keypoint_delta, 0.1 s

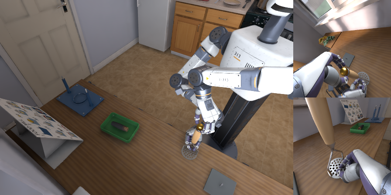R 246 840 413, -13 73 -67, -98 0 19, 0, tips 20 35 122, 17 54 122, 7 43 73, -10 41 64, -21 39 58. L 234 599 397, 0 100 1, -39 -1 92, 33, tips 15 -22 124, 24 -70 125, 6 -71 125, -10 -40 66, -21 -39 60. Base. Camera 854, 0 73 69, 100 0 0

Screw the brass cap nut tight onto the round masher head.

R499509499509502502491502506t495494501i498509503m500500499l500500500 L498501499504500492497500508t500495500i500504500m500505500r500500500l500500500
